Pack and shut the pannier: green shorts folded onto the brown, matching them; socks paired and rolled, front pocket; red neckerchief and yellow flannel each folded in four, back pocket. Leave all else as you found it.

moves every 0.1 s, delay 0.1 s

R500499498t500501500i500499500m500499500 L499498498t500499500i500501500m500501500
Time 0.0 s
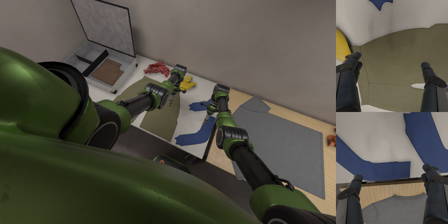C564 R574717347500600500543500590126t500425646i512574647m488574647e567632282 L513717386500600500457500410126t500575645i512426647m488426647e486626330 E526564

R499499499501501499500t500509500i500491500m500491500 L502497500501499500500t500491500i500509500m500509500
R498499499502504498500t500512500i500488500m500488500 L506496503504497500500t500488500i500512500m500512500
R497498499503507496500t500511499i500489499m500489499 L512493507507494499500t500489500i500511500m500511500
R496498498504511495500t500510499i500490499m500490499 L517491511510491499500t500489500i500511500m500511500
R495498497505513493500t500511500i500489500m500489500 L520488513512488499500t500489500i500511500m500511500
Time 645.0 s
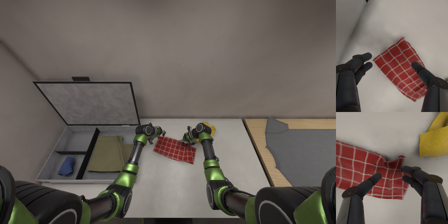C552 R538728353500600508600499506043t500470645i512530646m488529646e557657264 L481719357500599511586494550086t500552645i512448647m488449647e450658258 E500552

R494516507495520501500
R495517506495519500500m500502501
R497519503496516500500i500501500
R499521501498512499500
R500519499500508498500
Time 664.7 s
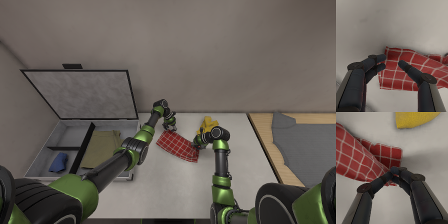C552 R550701335500599510600501494000t500493646i512505647m488505647e557659243 L504711373500600500583500445026t500522646i512479646m488479647e465635302 E500552

R496503502 L506511504501504500500
R496503503 L504513502500504500500
R495504503 L502513502
R495503503 L501513500500503500500
R495503503 L500511500
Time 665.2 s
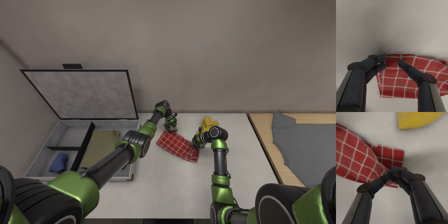C552 R548703336500599510600501494000t500493646i512505647m488505647e557659244 L506716375500600500580500441026t500522646i512479646m488479647e467629308 E500552

R496503502 L500509499
R497502502501500500500 L499507499
hold
L499501498
hold
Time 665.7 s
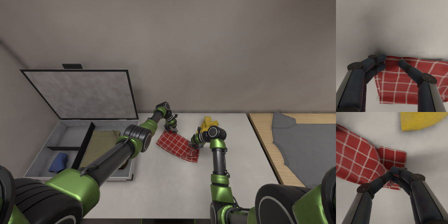C552 R547704337500599511600501494000t500493646i512505647m488505647e557659244 L506720375500600500580500440026t500522646i512479646m488479647e468625311 E500552

hold
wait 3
L499498498
hold
hold
L499499498
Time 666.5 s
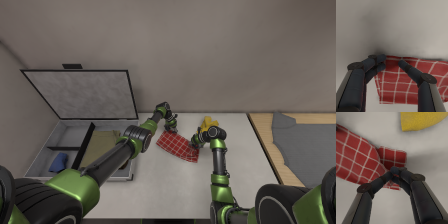C552 R547704337500599511600501494000t500493646i512505647m488505647e557659244 L506719375500600500580500440026t500522646i512479646m488479647e468626311 E500552

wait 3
L499500498
hold
L499501498
L499501498
L499502498
hold
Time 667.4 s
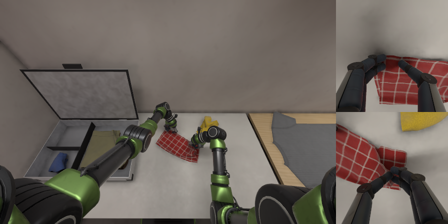C552 R547704337500599511600501494000t500493646i512505647m488505647e557659245 L506720375500600500580500440026t500522645i512479646m488479647e468625311 E500552

L499501498m500499500
hold
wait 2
Lt500495500i500504500m500504500
hold
Li500504500m500504500
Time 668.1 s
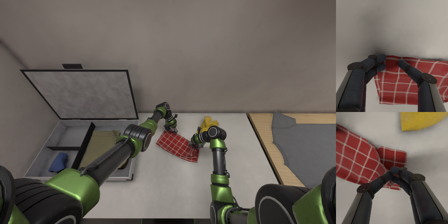C552 R547704338500599511600501494000t500493646i512505647m488505647e557659245 L506720375500600500580500440024t500521645i512480646m488480646e469625312 E500552

L499500498t500496500i500504500m500504500
Lt500496500i500504500m500504500
Lt500496500i500504500m500504500
Lt500496500i500504500m500504500
Lt500496500i500504500m500504500
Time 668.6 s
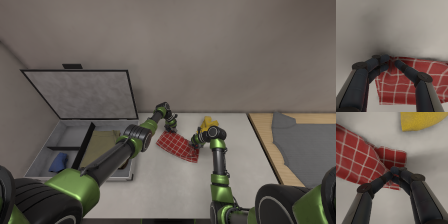C552 R547704337500599511600501494000t500493646i512505647m488505647e557659245 L506720375500600500580500440008t500513645i512487646m488487646e468625312 E500552

Li500504500m500504500
L499501498t500496500i500504500m500504500
Li500504501m500504501
L499500498t500497501i500504501m500504501
Lt500497500i500504500m500504500
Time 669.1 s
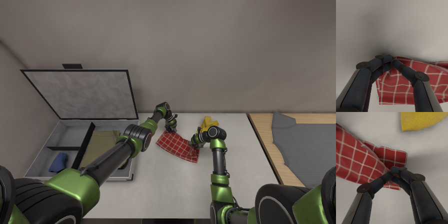C552 R547704337500599511600501494000t500493646i512505647m488505647e557659245 L506720375500600500580500440000t500508645i512493647m488493647e469625312 E500552

Lt500496500i500506500m500505500
Lt500495500i500506500m500506500
Lt500499499i500503499m500504499
L499501497t500493497i500506497m500506497
Lt500487494i500511495m500511495
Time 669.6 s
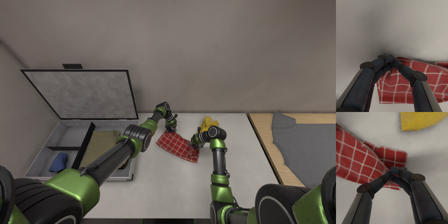C552 R547704338500599511600501494000t500493646i512505647m488505647e557659245 L506720375500600500580500440000t500508646i512496647m488495647e469625312 E500552

L499500497t500483492i500514494m500513494
Li500513494
hold
L499500498
L499501498
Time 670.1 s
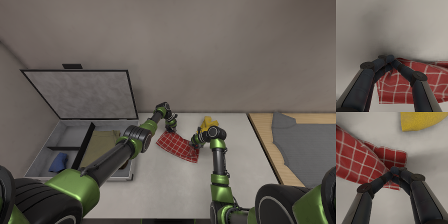C552 R547704337500599511600501494000t500493646i512505647m488505647e557659245 L506720375500600500580500440000t500507646i512497647m488496647e468626311 E500552

hold
hold
hold
R500499499 L499497497
R500499498 L498492495500498500500
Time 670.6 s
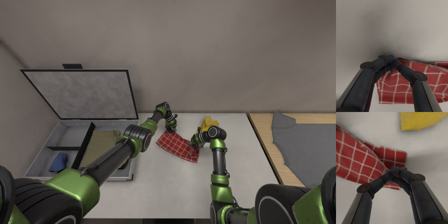C552 R547704337500599511600501494000t500493646i512505647m488505647e557659245 L506720375500600500580500440000t500507646i512497647m488496647e468625312 E500552

R501498496 L497486493500497500500
R501497495500501500500 L495481491500495500500
R501496494500503500500 L494478488501494500500
R501496494500505500500 L492478486502493500500
R501496494500506500500 L491479484503492500500
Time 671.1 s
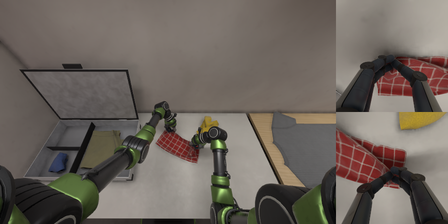C552 R548703336500599511600501492000t500493646i512505647m488505647e557659243 L505714372500600501583500444000t500507646i512497647m488496647e465635303 E500552

R501496493500507501500 L489480483503492500500
R501496493500507501500 L488481481503492500500
R501497492500507501500 L487482479502492500500
R501497493500507500500 L487484479502493500500
R501497493500506500500 L487487481502493500500
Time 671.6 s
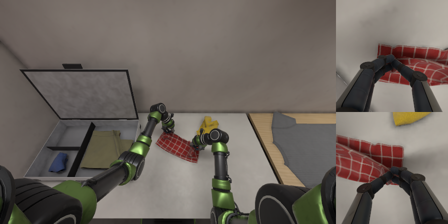C552 R548702334500599511599502483000t500493646i512505647m488505647e557659240 L501706365500600505589502454000t500507646i512497647m488496647e460646289 E500552

R500498495500505500500 L489490484502495500500
R500498496 L491493488501496500500
R500499497499502500500
L497498496
hold
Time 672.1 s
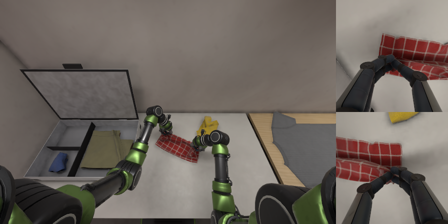C552 R549701332500600510597502477000t500493646i512505647m488505647e556659238 L497702360500600507592503460000t500506646i512497647m488496647e457650280 E500552

hold
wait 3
L500500500
hold
hold
hold
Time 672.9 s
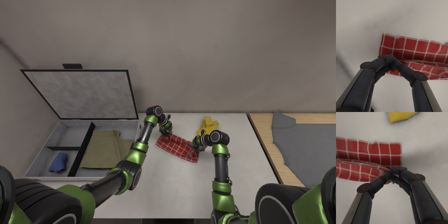C552 R549701332500600510597502477000t500493646i512505647m488505647e556659237 L497703360499600506592503460000t500506646i512497647m488496647e457650280 E500552

hold
R500495499e500496500 L500495499e500496500
R500488499e500488500 L500488499e500489500
R500478499e500480500 L500478499e500480500
R499470499e500475501 L500470499e500475500
R499467499e500473501 L499467499e500473500
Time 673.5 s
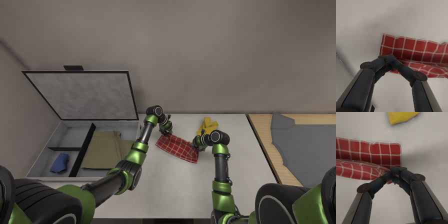C552 R549700332500600510597502477000t500493646i512505647m488505647e556659237 L497702360499600507592503460000t500506646i512497647m488496647e457650280 E500552

R499469499e500473501 L499469499e500473500
R500471499e500473501 L499471499e500473500
R500472499e500473501 L500472499e500473500
R500472500e500473501 L500472499e500473500
R500473499e500473500 L500473499e500473500
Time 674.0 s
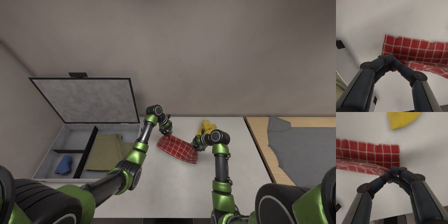C552 R549699332500600510597502477000t500493646i512505647m488505647e556660238 L497701360499600507592503460000t500506646i512497647m488496647e457651280 E500552

R500477499e500473500 L500477499e500473500
R499485499e500478499 L499485499e500478500
hold
hold
R500499499
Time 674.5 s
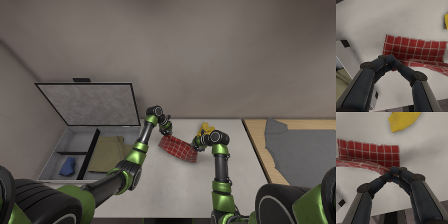C552 R548701332500600510597502477000t500493646i512505647m488505647e556659238 L497703360499600507592503460000t500506646i512497647m488496647e457650280 E500552

hold
hold
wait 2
R499499499502499500500 L497498496502498499500
R499498500 L494496492503497499500
R498497500504497500500 L490494487504494499500
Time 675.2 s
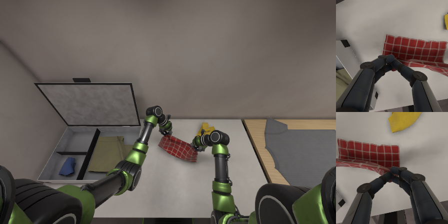C552 R548701332500599511598502478000t500493646i512505647m488505647e556658237 L496702359500600508592503461000t500506646i512497647m488496647e457651278 E500552

R498497500505496500500 L487493483504493499500
R497497500506495499500 L485493479505491499500
R497497501506495499500 L484493476506490499500
R496498501506494499500 L485495475506489498500
R496499500506494499500 L486497475506489498500
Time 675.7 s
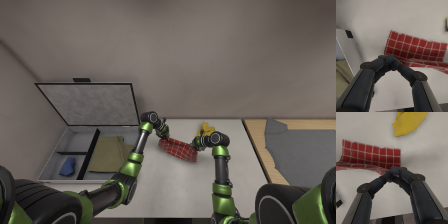C552 R548700333500598518599503484000t500493646i512505647m488505647e556658235 L491700352500599515596504473000t500506646i512497647m488496647e452656265 E500552

R496499500505493499500 L487499474506489498500
R496499501505493499500 L488499473506489498500
R496500501504493498500 L488500472506488498500
R496501501504493498500 L489501473505488497500
R496501501503494498500 L491502474505489497500
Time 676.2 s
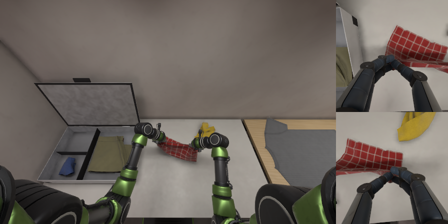C552 R546700334500597525600502494000t500493646i512505647m488505647e556658234 L486700341500597523599502490000t500506646i512497647m488496647e448659247 E500552

R497501501503495499500 L493502476504490498500
R497501500502496499500 L495502480504492498500
R498500500502497499500 L496502485503494499500
R499500500 L497502491
L498501495501498500500
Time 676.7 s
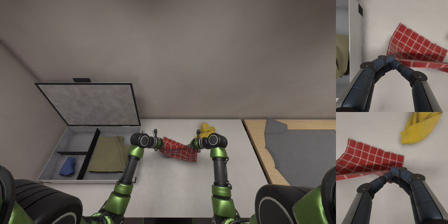C552 R545701335500596528600500500000t500493646i512505647m488505647e556658234 L484701334500596528600500501000t500506646i512497647m488496647e445658236 E500552

hold
hold
hold
hold
B491500500
B477500500
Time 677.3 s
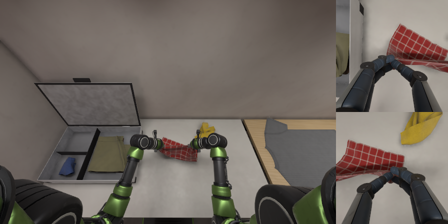C552 R545701335500596528600500500000t500493646i512505647m488505647e556658233 L484701334500596528600500501000t500507646i512497647m488496647e445658234 E500552

B462500500
B455500500
B457500500
B469500500
B486500500
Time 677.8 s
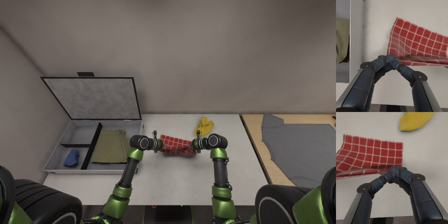C551 R545700335500596529600500500000t500493646i512505647m488505647e556658235 L484700334500596529600500501000t500507646i512497647m488496647e444658236 E500552

hold
hold
hold
hold
hold
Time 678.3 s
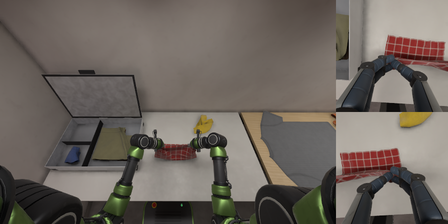C552 R545701334500596527600500500000t500493646i512505647m488505647e556658231 L484701333500596528600500501000t500507646i512497647m488496647e445658232 E500552

hold
hold
hold
hold
hold
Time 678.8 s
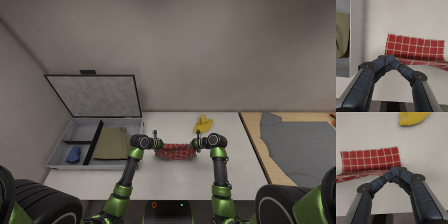C552 R545701335500596528600500500000t500493646i512505647m488505647e556658235 L484701334500596528600500501000t500507646i512497647m488496647e445658236 E500552

hold
hold
R500501494 L500501494
R500504491 L500504492
R500508487 L500507488
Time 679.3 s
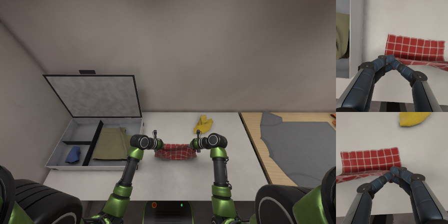C552 R545701335500596528600500500000t500493646i512505647m488505647e556658234 L484701334500596528600500501000t500507646i512497647m488496647e445658235 E500552

R501510484499500500500 L500510484499500500500
R501512480 L500512480
R501514478 L500514478
R501516477499500500500 L500515478499500500500
R501516478 L499516479
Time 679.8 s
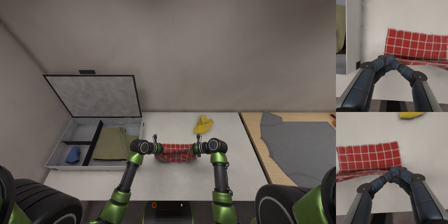C552 R545705328500596527600500500000t500493646i512505647m488505647e556657227 L484705327500596527600500501000t500507646i512497647m488496647e443658229 E500552

R500517479499500500500 L499517480
R500518480499499500500 L499518480499500500500
R500518480 L500518480
R500519481499500500500 L500519480498500500500
R500519481498500500500 L500519481
